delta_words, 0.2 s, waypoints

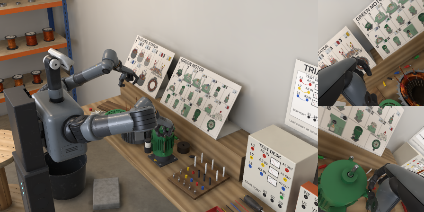R 33 1107 1697, -1 100 0, 99 1 11, 0, tips 16 35 107, 25 55 109, 6 45 63, -14 43 57. L -175 1002 2076, 0 100 0, -79 0 -62, 28, tips 17 -16 108, 27 -78 109, 6 -44 75, -13 -40 66. Base. Camera 1292, 0 48 88, 100 0 0

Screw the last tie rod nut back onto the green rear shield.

R down 1 tipnear 1 cw 26t502509496i499491495m500500500r500500500 L right 1 down 1 tipaway 0 open 1t500500500i500500500m500500500r500500500 B500500500
